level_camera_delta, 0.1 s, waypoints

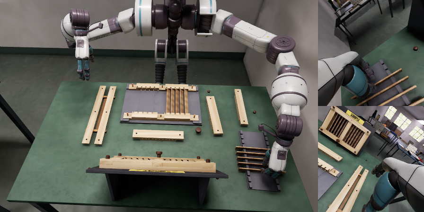R -376 776 921, -1 100 0, -3 0 -100, 119, tips 21 -14 152, 30 130 154, 6 130 155. L 505 990 459, 1 98 19, 9 -19 98, 8, tips 21 -44 153, 33 -72 155, 8 -72 154. Base. Camera 1055, 0 76 65, 100 0 0

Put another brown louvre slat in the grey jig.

R500500500500500499500t500500500i500500500m500500500 L498517499499501499499t500500500i500500500m500501500 B500500500
